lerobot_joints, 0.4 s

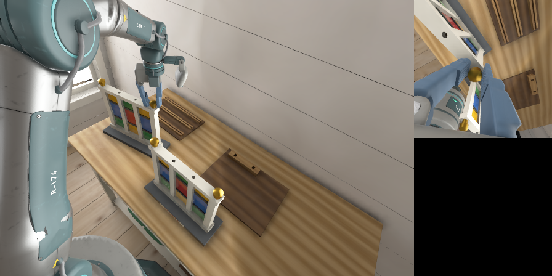R joints -25 30 87 0 62 163, 565 256 1017, 0 1 -100, 68 -74 0, 26. Torso joints 144. Base. Camera 141 -202 1500, 60 32 -73, 56 -82 11
{"j1.pos": -25.5, "j2.pos": 29.8, "j3.pos": 87.3, "j4.pos": 0.4, "j5.pos": 62.3, "j6.pos": 162.8, "grip.pos": 29, "t1.pos": 144.4, "forward.pos": 0.0, "left.pos": 0.0, "turn_left.pos": 0.0}

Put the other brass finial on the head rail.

{"j1.pos": -25.5, "j2.pos": 29.6, "j3.pos": 87.4, "j4.pos": 0.4, "j5.pos": 62.4, "j6.pos": 163.0, "grip.pos": 42, "t1.pos": 144.4, "forward.pos": 0.0, "left.pos": 0.0, "turn_left.pos": 0.0}
